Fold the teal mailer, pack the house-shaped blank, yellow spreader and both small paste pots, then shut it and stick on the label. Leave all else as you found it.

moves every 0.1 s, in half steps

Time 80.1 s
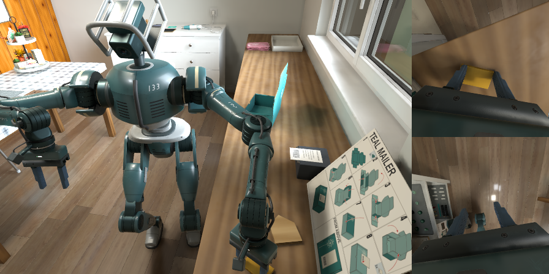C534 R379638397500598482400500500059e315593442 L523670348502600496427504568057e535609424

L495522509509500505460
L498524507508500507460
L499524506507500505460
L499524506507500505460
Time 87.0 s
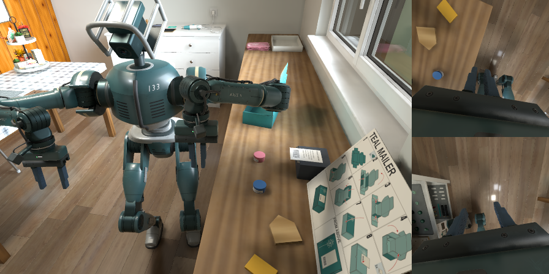C534 R380638396500598483400500500059e315593442 L491618392499599486401501513021e551588439

L574572419508536497540e508530504
L574572419508536497540e500522497
L577572417508536497540
L574574416505534496540
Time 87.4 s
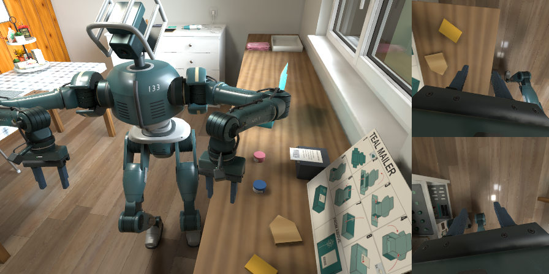C534 R380638396500598483400500500059e315594442 L507633375498600492407501537057e551594439

L572572417505534496538
L574572419506534495500
L572570420506534495500
L564564426505532496500
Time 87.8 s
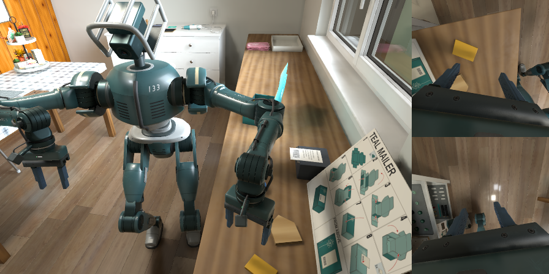C534 R380638396500598483400500500059e315594442 L522648358499600498419500559093e544600431

L555556437503528498500e444510452
L535534460503516498500
L512510483499506498500
hold
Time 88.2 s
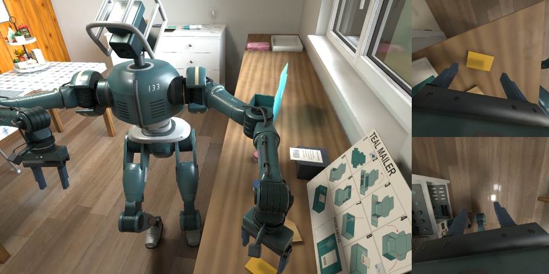C534 R380638396500598483400500500059e315593442 L530656349500600501427499569095e536601424

hold
L499532496
L499564496
L500576497
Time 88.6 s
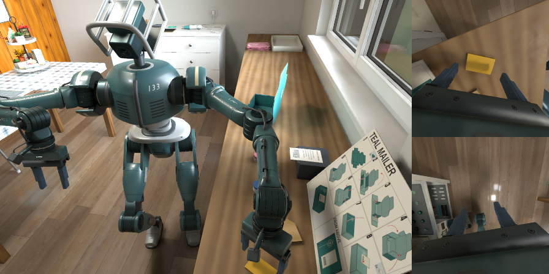C534 R380638396500598483400500500059e315593442 L529662349500600500427500569095e535604424

L499564498
L499546498
L500530500
L501514502
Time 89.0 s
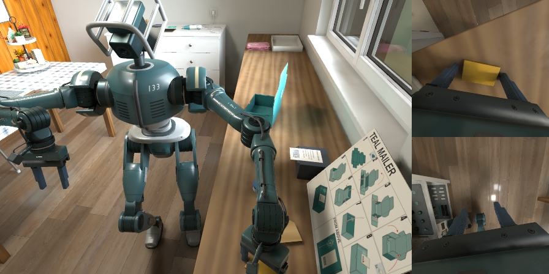C534 R380638396500598483400500500059e315593442 L529672348499600500427500569095e534609423

hold
L501510502
hold
L501510502502500499460
L501510502502500499460
L501510502502500499460
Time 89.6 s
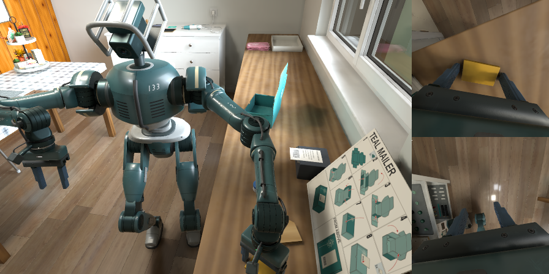C534 R380638397500598483400500500059e315593442 L529672348499600500427500569085e534609423

L503510500502500499460
L504510499502500499460
L503510500500500500490
L503506500500498500490
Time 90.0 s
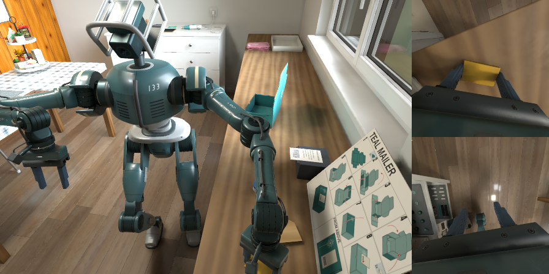C534 R379638397500598483400500500059e315593442 L529672348499600499428500569074e534609423

L503486500502498499490
L503460500
L500424500e509458505
L495404504
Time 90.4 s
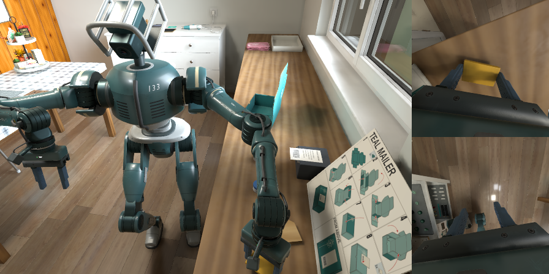C534 R380638396500598483400500500059e315594442 L529664348500600500427500568074e535605424

L489402511498496501500
L480408520498490501500
L472414532497486502500
L461416544497482502500
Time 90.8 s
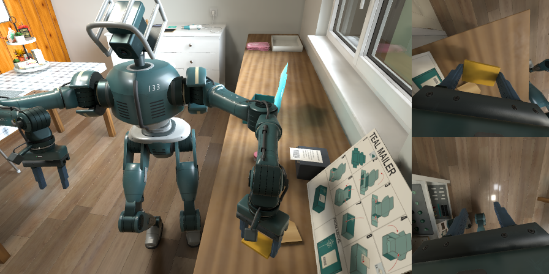C534 R380638396500598483400500500059e315594442 L526645353500600498423501564074e540597427

L449418558494476502500
L438422570494470502500e537470537
L428426580494466505500e534468540
L418430590494462505500
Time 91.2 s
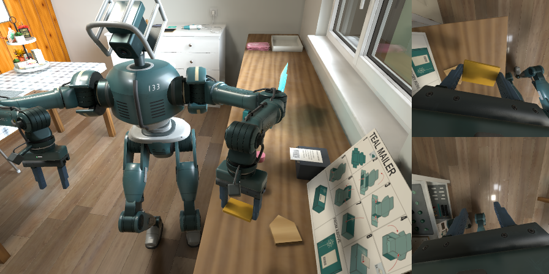C534 R380638396500598483400500500059e315594442 L513628367499600493412503547074e548591435

L408436603492456506500
L398438613491452505500
L389444623489450506500
L389452623491450507500
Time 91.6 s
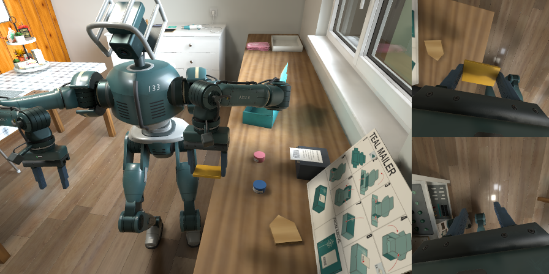C534 R380638396500598483400500500059e315594442 L493615390500599485401502515074e551586440

L429474581495466507500
L470492534
Le498490501
hold
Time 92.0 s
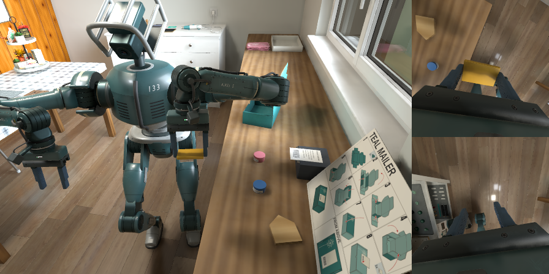C534 R380638396500598483400500500059e315594442 L484612400500598483400500500074e549582439

L500498500
L500500500 B499500501
B498501506
B495502516
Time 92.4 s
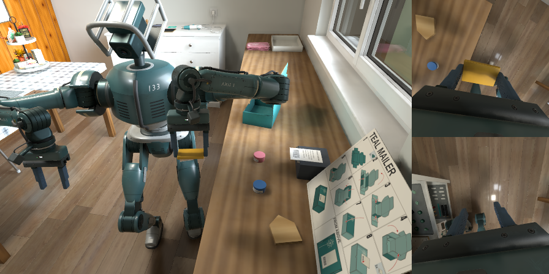C534 R380638396500598483400500500059e316593442 L485612401500598483400500500074e550581441

B491503529
B486504541
B483505551
B480505561
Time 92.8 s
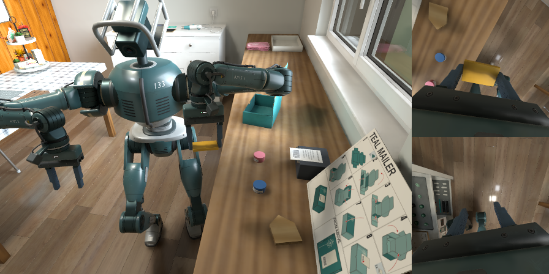C534 R393638396502599483401500489059e324593434 L497612412502598483401500489074e557581459

B478506568
B476506573
B474507578
B474506581
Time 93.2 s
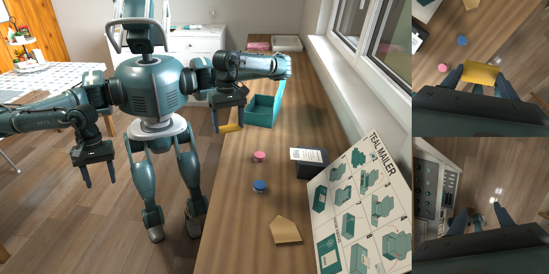C534 R418638400505599484405500468059e343593423 L516612437505598483405500469074e565581495

B474506582
B474506579
B475507577
B477506570
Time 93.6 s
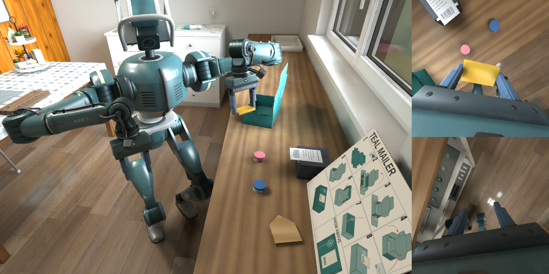C534 R444638410509599485415500447059e365593414 L531612468509598485415500448074e565581536

B480506563
L499500498502500499500 B483505554
B486504545
B489503534
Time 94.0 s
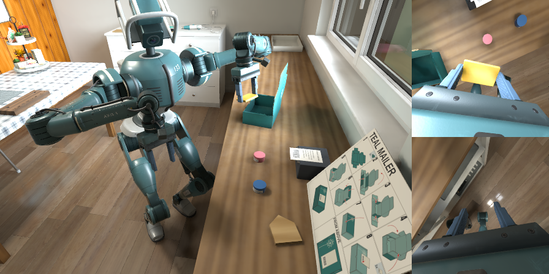C534 R461638420511598487425499434059e382593412 L537612492511598487424500434074e560581564

B493502523
B497501510
B499502507
B500505514
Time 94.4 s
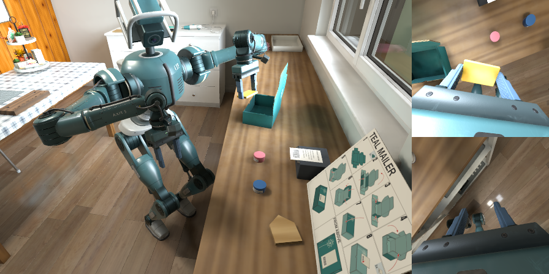C534 R465638423512598487428500431059e387593412 L538612498512598488428500431074e558581572

B501509527
B501513540
B501517550
B500520559
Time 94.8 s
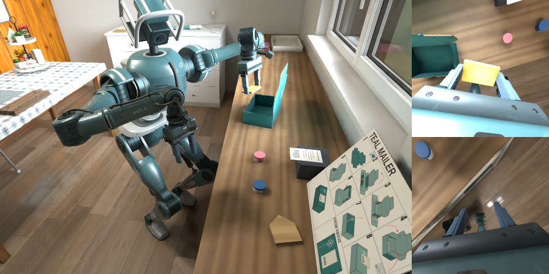C534 R481638431513598489436500424059e404593411 L545612513513598489435500424074e557581588

B500523567
B500525575
B501526579
B500526581
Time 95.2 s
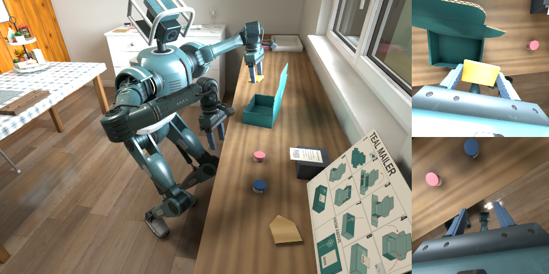C534 R509638450515599492453500412059e438593415 L555612544515598492452500412074e551581620

B500527581
B500527580
B501526578
B500523572
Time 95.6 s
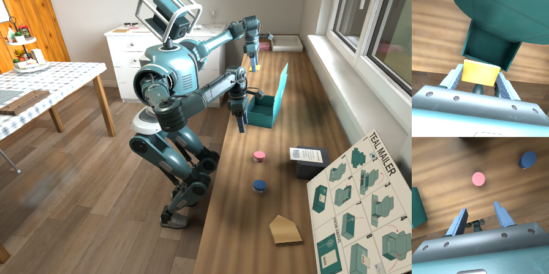C534 R534638478516599495474500403059e474593427 L558612580517598496474500403074e536581653

B500521566
B500519557
B501516547
B501512536
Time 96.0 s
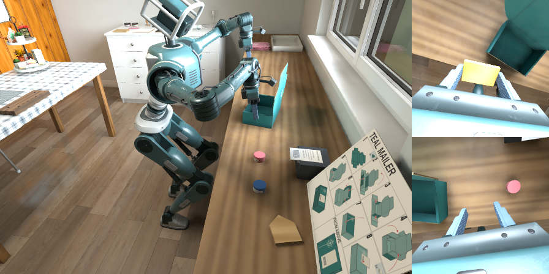C534 R549638502517599498491499400059e498593441 L554612606517598498491500400074e520581674

B501508525
B500504512
hold
hold
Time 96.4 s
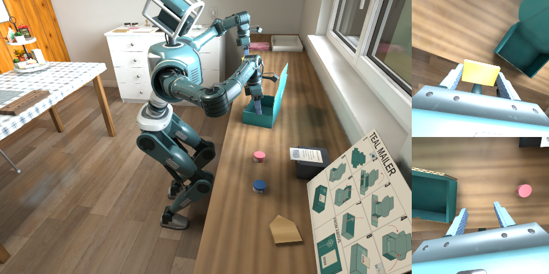C534 R552638508517598499496500400059e504593446 L552612613517598499495500400074e516581680

hold
hold
hold
hold
R501508446499516498540
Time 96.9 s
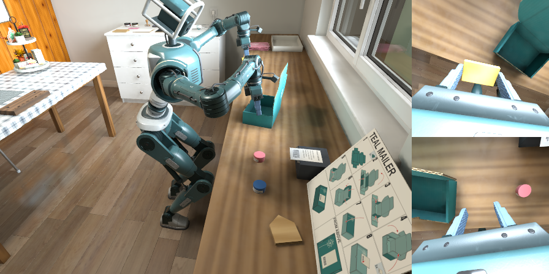C534 R552638508517598499496500400059e503593446 L552612613517598500495500400074e516581679

R500516393498534497500
R499522366496542495500
R500522370496544495500
R501520369496544495500
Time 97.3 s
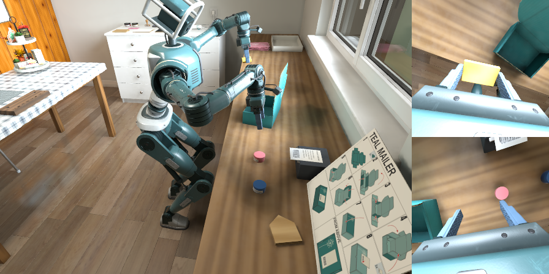C534 R552642484519598492469498405089e488597437 L552612613517598499495500400074e516581680

R500520370496544495500
R500520368495546497500
R500520370495546497500
R501520372496546495500
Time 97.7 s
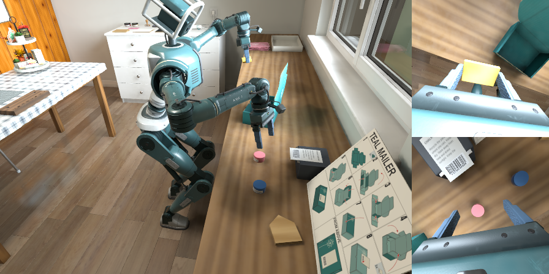C534 R552646457517597483440497420099e476600434 L552612613517598499495500400074e516581680

R500522368496546495500
R500520370495546497500
R501520372495546497500
R501520372495546494500
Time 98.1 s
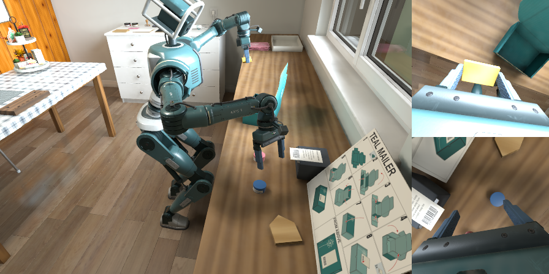C534 R552651429513596475417497444099e471601433 L552612613517598499495500400074e516581680

R501522372495544494500e508496501 Le500500500
R501520372496544495500
R504518372496544495500
R502522374496542495500
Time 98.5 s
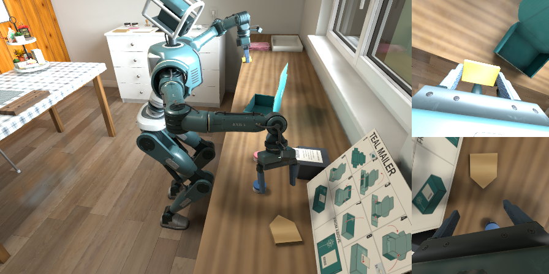C534 R552655402507595469403498474099e475601434 L552612613517598499495500400074e516581680

R502520384496538495500
R501512428496524498500
R505504473
hold
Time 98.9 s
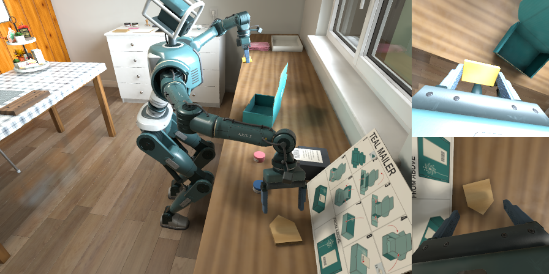C534 R552658385502594466400500492099e483602436 L552612613517598500495500400074e516581680

hold
hold
R500500500
R501516492
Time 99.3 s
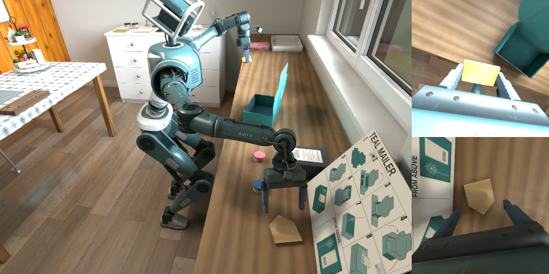C534 R552658385502594466400500492099e483602436 L552612613517598500495500400074e516581680

R502546473
R503566465
R502568470
R502554480
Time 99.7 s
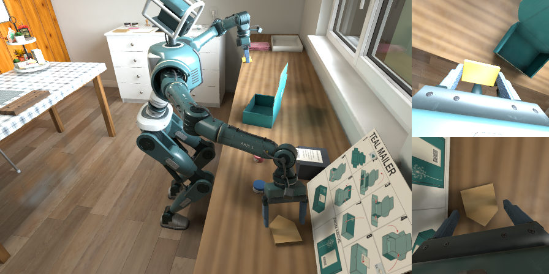C534 R553669379502594466400499492099e489606438 L552612613517598500495500400074e516581680

R503538488
R501522492
hold
hold
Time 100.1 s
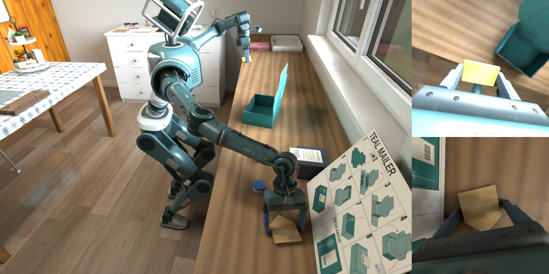C534 R553673378503594466400500492099e491608439 L552612613517598499495500400074e516581680

hold
R499510496500500500460
R499510496500500500460
R500510497500500500460
R499510498500500500460
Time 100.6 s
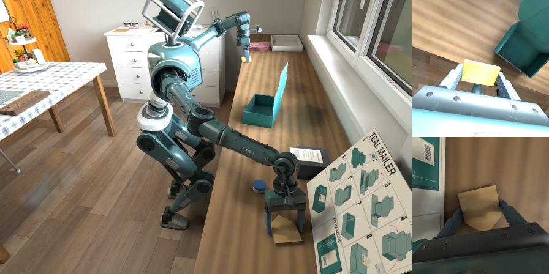C534 R553673378503594466400500492081e492608439 L552612613517598499495500400074e516581680

R499510498500500500460
R499510498500500500490
R499498498500500500490
R499474498500500500490e489480496
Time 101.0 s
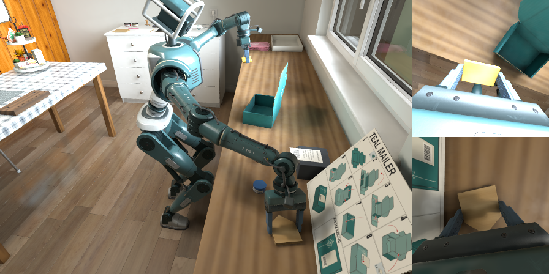C534 R553672378502594466400499492079e492608439 L552612613517598500495500400074e516581680

R499444498
R498420501
R498424507500498500500
R500438516500494500500
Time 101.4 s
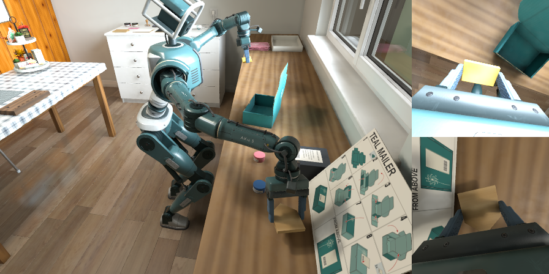C534 R553658379503594466400500491079e488602438 L552612613517598500495500400074e516581679

R497452525501492502500
R497458538501490502500
R495460552502486503500
R494460563502482503500
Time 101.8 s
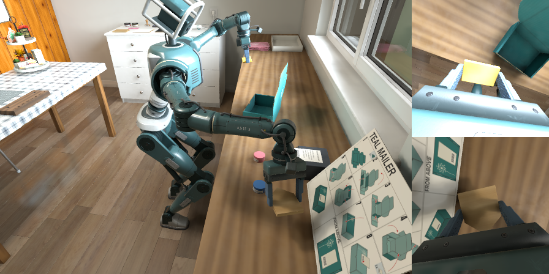C534 R552649388505594467402499482079e482600435 L552612613517598500495500400074e516581679

R494462573502478503500
R494466586504474505500
R492470600505470503500
R492472613507466505500
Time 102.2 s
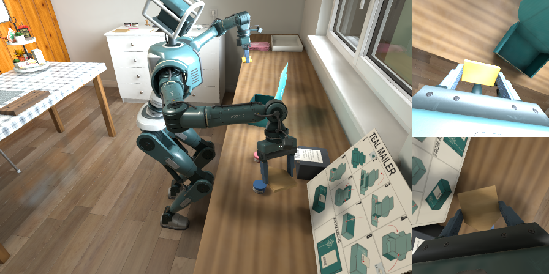C534 R550642407509595471407497463079e473599433 L552612613517599500495500400074e516581679

R491474624507462505500
R492476636506458508500
R491480647506454508500
R490482658507450509500
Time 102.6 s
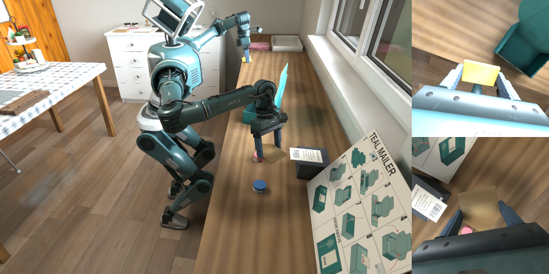C534 R549637435512597477423495437079e470599433 L552612613517599500495500400074e516581679

R490486671509446508500e525488506
R490486684510442510500e543480509
R488490695510438510500
R486492705509436511500
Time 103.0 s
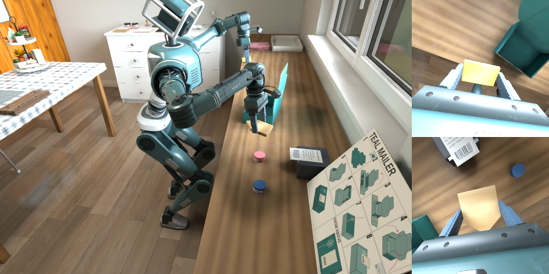C534 R546635473513598489455496411079e478596434 L552612613517598500495500400074e516581680

R486496718509434511500
R487498729511432511500e640470568
R487500684510448510500e617470571
R491500599507472505500e562484543
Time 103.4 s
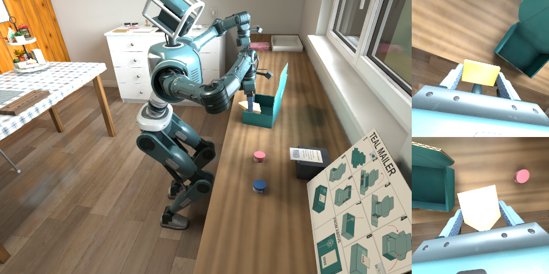C534 R543634513509600498495498400079e504590446 L552612613517599499495500400074e516581679

Re515502509
hold
R501500502
hold
